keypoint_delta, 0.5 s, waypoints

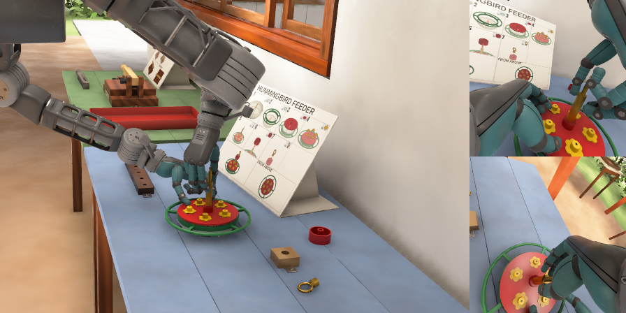R -32 524 1333, 16 96 24, -52 29 -80, 21, tips 15 29 125, 24 64 126, 6 65 125, -10 40 66. L -54 585 1378, 44 63 -64, -86 10 -50, 53, tips 16 -13 124, 24 -80 125, 6 -81 125, -10 -40 66. Base. Camera 640, 2 32 95, 100 -6 0

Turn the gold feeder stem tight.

R499500500494503491504497507t500506500i500494500m500496501r499500500 L496511499499501502492503496t492499500i500500500m497502500r500500500 B500499500
